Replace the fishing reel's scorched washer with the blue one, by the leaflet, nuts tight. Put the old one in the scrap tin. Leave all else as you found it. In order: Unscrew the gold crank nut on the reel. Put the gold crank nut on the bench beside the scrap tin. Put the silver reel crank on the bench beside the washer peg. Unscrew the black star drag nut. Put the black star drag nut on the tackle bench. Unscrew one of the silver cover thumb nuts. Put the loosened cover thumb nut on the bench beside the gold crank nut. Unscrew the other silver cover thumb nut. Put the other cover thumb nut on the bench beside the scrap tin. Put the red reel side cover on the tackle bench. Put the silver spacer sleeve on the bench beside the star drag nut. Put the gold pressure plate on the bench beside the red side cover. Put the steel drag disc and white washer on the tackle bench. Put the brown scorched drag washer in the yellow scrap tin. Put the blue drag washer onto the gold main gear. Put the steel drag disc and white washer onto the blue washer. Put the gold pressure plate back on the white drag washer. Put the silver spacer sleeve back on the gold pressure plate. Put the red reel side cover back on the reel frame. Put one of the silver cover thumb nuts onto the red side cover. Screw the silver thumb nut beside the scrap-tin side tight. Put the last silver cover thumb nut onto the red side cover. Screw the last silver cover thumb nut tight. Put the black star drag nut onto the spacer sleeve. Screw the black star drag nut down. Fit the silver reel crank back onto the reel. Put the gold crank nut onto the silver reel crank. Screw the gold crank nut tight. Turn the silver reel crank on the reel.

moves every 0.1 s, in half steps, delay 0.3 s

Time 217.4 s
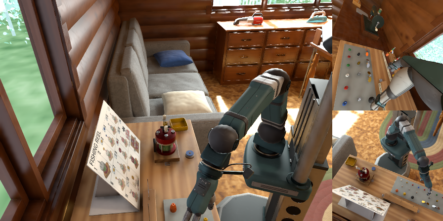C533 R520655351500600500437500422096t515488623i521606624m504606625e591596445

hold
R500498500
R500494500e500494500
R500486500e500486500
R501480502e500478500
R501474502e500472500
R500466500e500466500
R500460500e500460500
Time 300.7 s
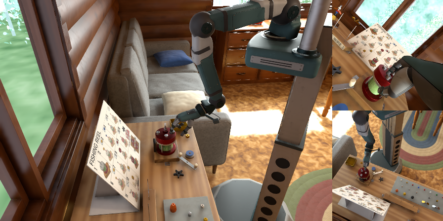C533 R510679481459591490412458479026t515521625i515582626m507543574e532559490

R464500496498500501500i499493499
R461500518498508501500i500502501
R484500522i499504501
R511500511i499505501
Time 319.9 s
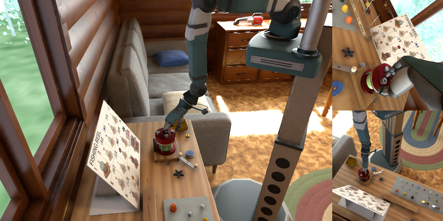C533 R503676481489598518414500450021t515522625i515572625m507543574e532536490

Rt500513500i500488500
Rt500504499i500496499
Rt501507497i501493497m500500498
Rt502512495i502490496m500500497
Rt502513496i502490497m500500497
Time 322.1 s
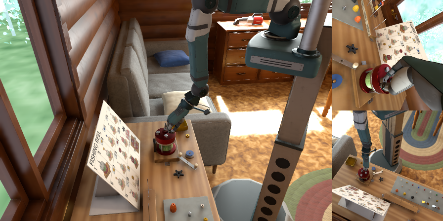C533 R503676481482595524420500440003t515534624i516559624m507545563e533536489

R505500496518474516500
R506500498516474518500
R506500498518476519500
R506500498519476521500
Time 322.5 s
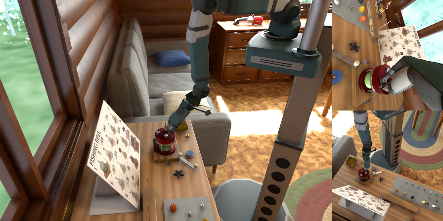C533 R503676481474592528426500432003t515534624i516559624m507545563e533537488

R508500497517476522500
R509500498518476524500
R507502499518478526500
R507504499517480528500t504513496i502488496
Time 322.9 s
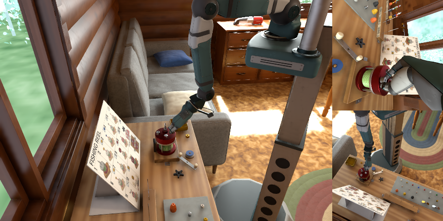C533 R503676481457584533439500421003t515534624i516559624m507545563e533541486

R507500499510488520500
R504496499
hold
R503498500
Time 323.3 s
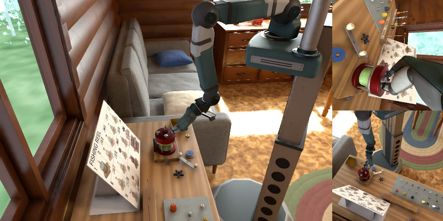C533 R503676481438570534451500413002t514535623i516559624m507545563e533548485

hold
hold
R501494502494506489500
R500490500490512480500
R498488501487516477500
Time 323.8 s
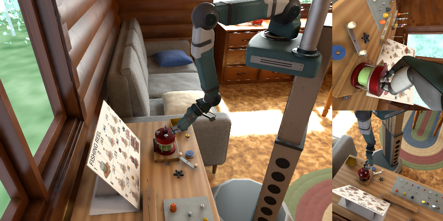C533 R503676481436569534452499412002t516534624i516559625m507545563e533550485

R500486500486518478500
R500482500487518480500
R502480499489514483500t502512496i502488495
R500472500491512489500t500508498i501493498
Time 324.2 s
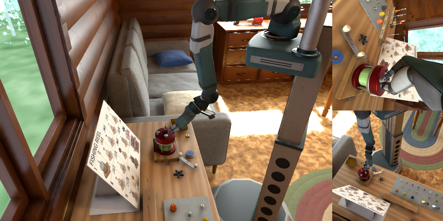C533 R503675481446577534446500416001t515535624i516558624m507545563e533544485

R499460498493510491500
R497458492495506494500
R494468479496500495500t499496502i499504502m499499511
R492486458498494497500t499493502i499505502
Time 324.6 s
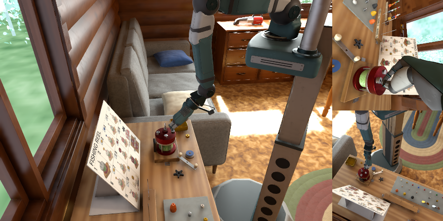C533 R504671481459585532437500422000t516542622i517552623m507545563e533536486

R489500450499490498500
R494504467
Rm500500501
hold
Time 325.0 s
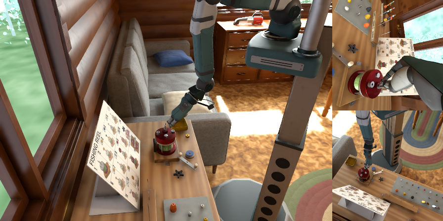C533 R503665476463588530437500422000t515539623i516556625m506543571e536529484

Rt501498500i500502500
R499500506495506497500t500490500i499510500
R500502513490518490500
R499502518485526487500t500493500
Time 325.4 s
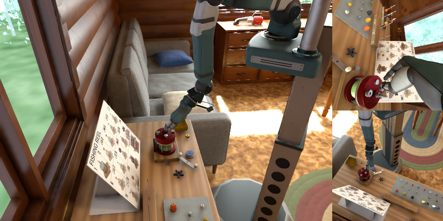C533 R502665472462588529439500421000t515536624i516558625m506544574e536529482

R499502521483528485500
R500502523483530485500
R500502523482530486500
R500502523483530488500
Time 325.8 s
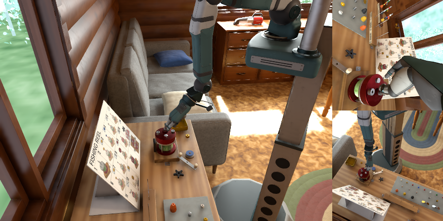C533 R502666474470592527431498428014t515527624i515567625m506544574e536528484

R500502523483530488500
R500508520486526488500
R500516516487522490500
R500526510492516493500
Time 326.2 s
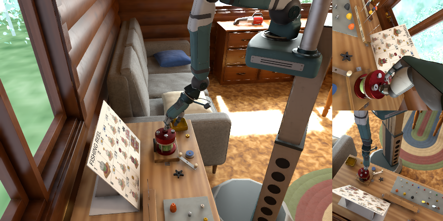C533 R503667478484597520417498444015t515526624i515567625m506544574e535527488

R499536506
R500536503
R501530502
R501518502
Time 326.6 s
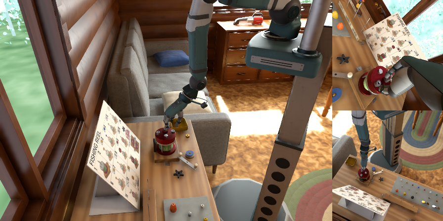C533 R503669481493599513409499458015t515526624i515567625m506544574e534529491

R500508500
hold
hold
Rt500501500i500499500
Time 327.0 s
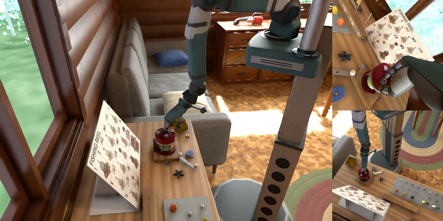C533 R503676482494599513409500459015t515526624i515567625m506544574e532535491

Rt500505500i500495500
hold
Rt500504500i500495500
Rt500503500i501495500
Rt500503500i501495500
Rt500504500i501495500
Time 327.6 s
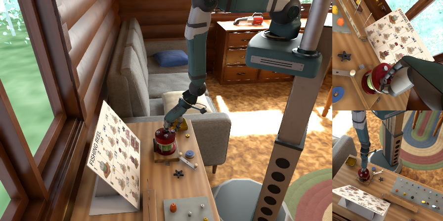C533 R503676481494599512409500459009t515530624i515564626m506544574e532535491

Rt500503499i500495498
Rt501509497i501489496m500500497
Rt502515495i503484494
Rt502516494m500500497
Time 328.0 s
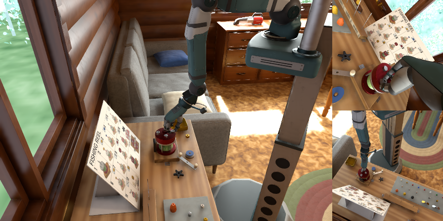C533 R503676481494599512409500459005t515532624i516560626m506544574e532535491

Rt502513496i502488495m500500497
Rt503514495i502486494m500500497
Rm500500497
Rt504513496i502488495m500500497
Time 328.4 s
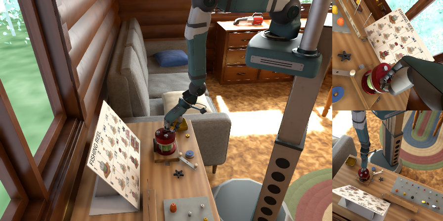C533 R503676482494599512409500459002t514533624i517558625m506544571e532535491

Rt504514496i502486495m500500497
R502500499503496500500m500500497
R502500499507490502500m500500497
R502498499509486505500
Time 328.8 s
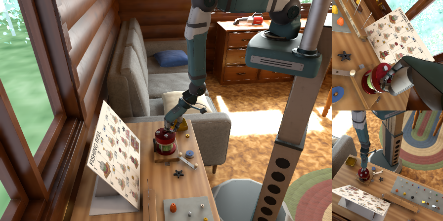C533 R503676482494599512409500459002t514534623i517558625m506544567e532536491

R503498498509486505500m500501498
R502496499507490502500t503509497i501491497
R502494499504494502500t503507498i501493497
Rt503509497i501491496
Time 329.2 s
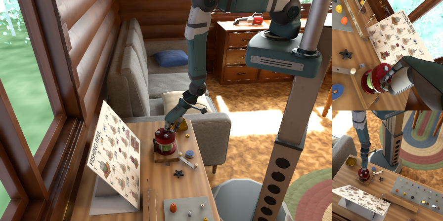C533 R503676482492598516411500454002t515534624i516558625m506544564e532536490

Rt501505499i500495499
hold
hold
R500498500t500506499i501492498
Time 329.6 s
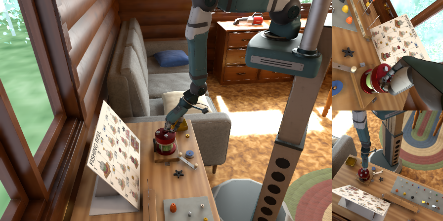C533 R503675482489598519414500449003t516534624i516558625m506545563e533535490

R500488500
R500476500
R500462500t501508498
R500452500
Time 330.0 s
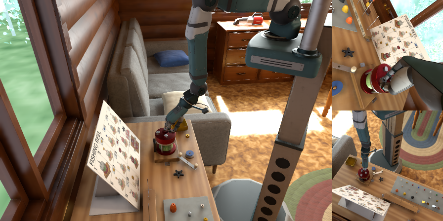C533 R503675481489598519414500449003t516533624i516559626m506545563e533535490

R500448500
R501450502
R500456510500504500500
R500468523500506500500
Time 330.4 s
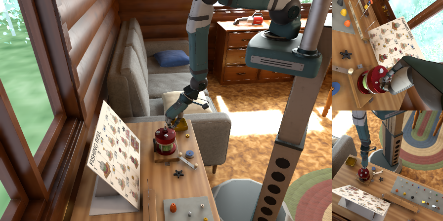C533 R503668481489598519414500449003t516534624i516558626m506545563e534528490

R502488544500510500500
R502508567500516500500
R502524587500522500500
R503534594500524500500
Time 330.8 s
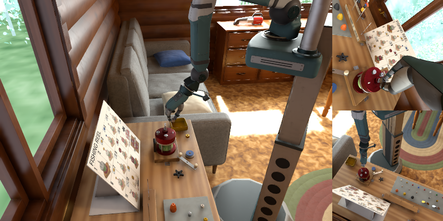C533 R503659483489598519413500451003t516534624i516558626m506545563e536519492

R504550586500522500500i501492497
R502566567500516500500
R500586543502510499500t501510497i502490497
R500600523t501512496i502489496
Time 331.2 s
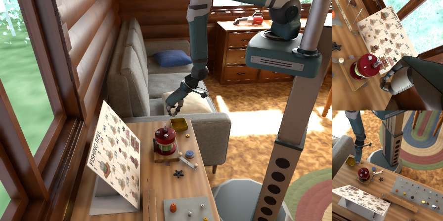C533 R504663499492598520407500464003t516534624i516558626m506545563e533523503

R500608510t501513496i502487496
R501610504t501514495i502485494
R501602502t501516495i503484494
R502588499
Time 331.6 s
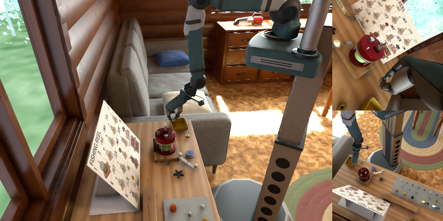C533 R504680509494598521404500472002t516534624i516558625m506545563e529540510

R502564499
R502540499
R500518500
Rt501510497i500489496
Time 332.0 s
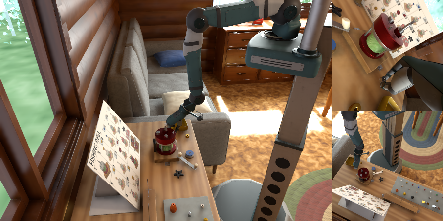C533 R504701509494598521404501472001t516535624i517557625m506545563e530561510

Rt501507497i501493497
Rt501509497i501491497
R500496500t500496502i499506502m500499508
R500476500t499485504i497518504
